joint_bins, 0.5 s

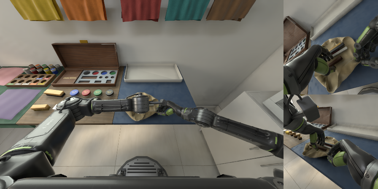R joints 35 67 -65 128 37 -20 70, 386 -100 843, -1 68 -73, 95 24 21, 0, tips 16 46 121, 21 58 125, 4 54 124, -12 52 121, -28 55 109. L joints 63 17 -83 115 27 -102 91, 427 -2 828, 2 0 -100, -100 -8 -2, 26, tips 15 -26 125, 21 -67 126, 4 -67 125, -13 -68 121, -28 -70 110. Torso joints 363. Base. Head 0 49. Camera 100 -1 1329, 66 0 -75, 0 -100 0

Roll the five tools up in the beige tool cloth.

128 128 128 128 128 128 128 0 128 128 128 128 128 128 128 128 128 128 128 128 128 128 128 127 128 127 128 127 129 128 70 128 128 128 128 128 128 128 128 128 128 128 128 128 128 128 128 128 128 128 128 128
